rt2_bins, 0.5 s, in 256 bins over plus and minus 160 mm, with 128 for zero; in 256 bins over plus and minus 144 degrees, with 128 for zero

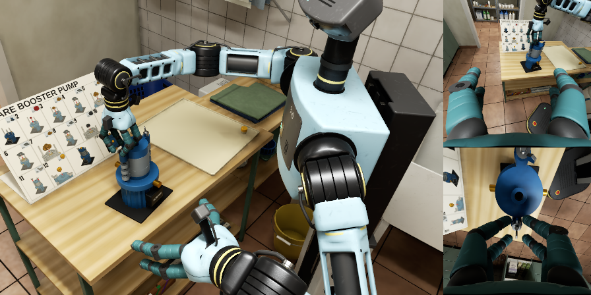R 548 -58 1032, 0 0 -100, -93 37 -1, 16, tips 18 -16 131, 19 16 131, -19 16 131, -19 -16 131. L 339 335 1182, 59 -68 -43, -73 -68 8, 112, tips 19 66 131, 19 -66 131, -19 -66 131, -19 66 131. Base. Camera 287 711 1670, -1 -78 -62, -100 -4 8

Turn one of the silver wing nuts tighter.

0 129 128 126 128 128 128 251 128 133 128 128 120 128 128 122 128 128 133 128 128 128 128 128 128 128 0 128 128 128 128 128 128 128 128 128 128 128 128 128 128 128
